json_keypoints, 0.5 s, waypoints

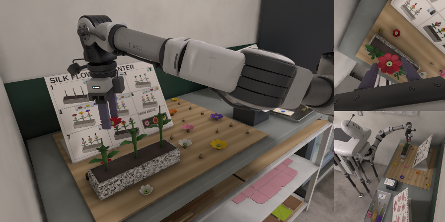R 592 495 197, 0 -1 -100, 77 -64 1, 57. Base. Camera 73 671 443, 75 -52 -40, -58 -81 -4
{"arm": {"points": [591.6, 496.2, 316.7, 562.5, 519.8, 196.4, 621.9, 471.0, 197.0]}, "base": [0.0, 0.0, 0.000]}

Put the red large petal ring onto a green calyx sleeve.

{"arm": {"points": [565.2, 536.3, 308.9, 536.4, 560.2, 188.9, 594.2, 512.7, 188.9]}, "base": [0.2, -0.5, 0.000]}
